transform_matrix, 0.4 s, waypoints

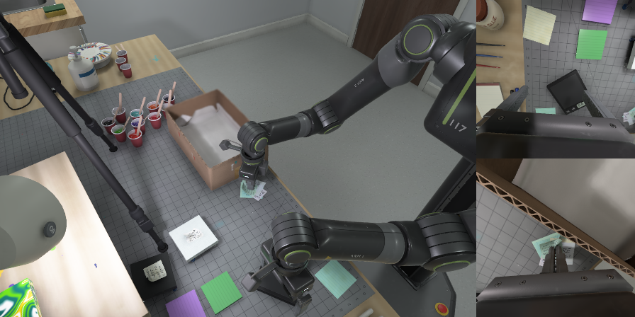R 465 -374 17, 0 0 -100, -76 -65 0, 2. L 597 -43 119, 0 0 -100, 0 -100 0, 110. Camera 806 135 802, -34 -59 -73, -86 50 0
right matrix: 0.652 -0.759 -0.003 0.465 -0.759 -0.652 0.001 -0.374 -0.003 0.001 -1.000 0.017; gripper: 0.002
left matrix: 1.000 0.000 -0.003 0.597 0.000 -1.000 0.002 -0.043 -0.003 -0.002 -1.000 0.119; gripper: 0.110

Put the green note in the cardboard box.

right matrix: 0.649 -0.757 0.080 0.466 -0.758 -0.652 -0.022 -0.375 0.069 -0.046 -0.997 0.047; gripper: 0.005
left matrix: 1.000 0.000 -0.001 0.598 0.000 -1.000 0.001 -0.043 -0.001 -0.001 -1.000 0.119
